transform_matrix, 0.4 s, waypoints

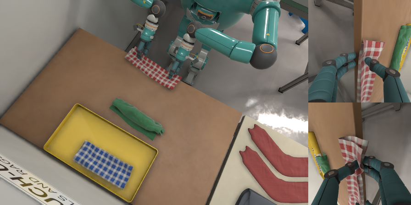R 513 -173 808, 65 0 -76, -76 2 -65, 0, tips 0 -7 142, 12 7 143, -12 7 144. L 518 14 802, 66 -1 -75, 75 -3 66, 20, tips 0 21 146, 12 -16 147, -12 -17 147. Base. Camera 974 101 1669, -31 -10 -95, -49 87 7
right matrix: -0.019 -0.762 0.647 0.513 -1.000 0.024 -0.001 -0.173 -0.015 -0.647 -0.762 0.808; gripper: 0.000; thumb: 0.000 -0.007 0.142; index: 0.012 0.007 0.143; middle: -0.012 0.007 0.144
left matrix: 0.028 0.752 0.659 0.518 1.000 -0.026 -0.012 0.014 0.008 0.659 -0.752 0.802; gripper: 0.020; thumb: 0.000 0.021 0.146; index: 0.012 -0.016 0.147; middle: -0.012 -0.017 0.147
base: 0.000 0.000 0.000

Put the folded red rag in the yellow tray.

right matrix: -0.020 -0.765 0.644 0.511 -1.000 0.024 -0.002 -0.173 -0.014 -0.644 -0.765 0.807; thumb: 0.000 0.010 0.133; index: 0.012 -0.004 0.139; middle: -0.012 -0.007 0.138
left matrix: 0.028 0.753 0.657 0.515 1.000 -0.026 -0.012 0.014 0.008 0.657 -0.753 0.805; gripper: 0.006; thumb: 0.000 0.012 0.146; index: 0.012 -0.009 0.147; middle: -0.012 -0.009 0.147
